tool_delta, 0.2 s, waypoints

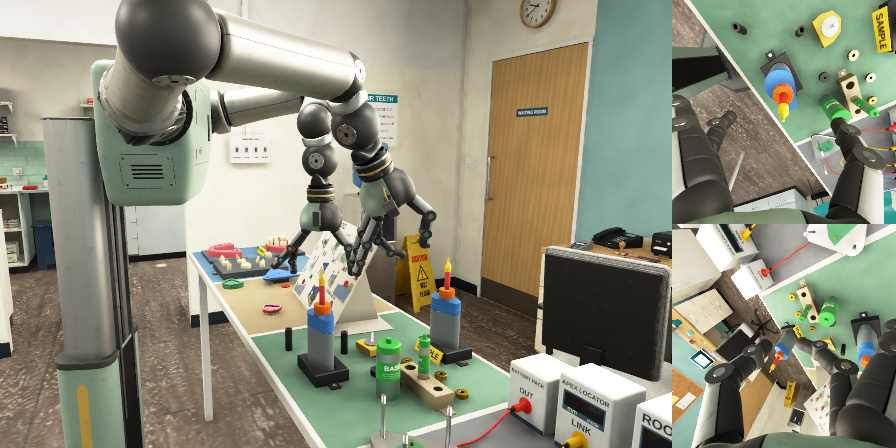R 131 179 801, 43 87 24, -90 44 2, 27, tips 0 -23 145, 23 103 129, 0 22 147, -23 102 129. L -30 274 1000, 1 100 0, 99 -2 -17, 112, tips 0 66 145, 23 -101 130, 0 -64 147, -23 -100 132. Base. Camera 525, 0 17 98, 100 0 0

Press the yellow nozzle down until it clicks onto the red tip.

R500500500500500500499t500500500i500499500m500500500r500499500 L490490463492495500501t500500500i500498499m500500500r500496496 B500500500
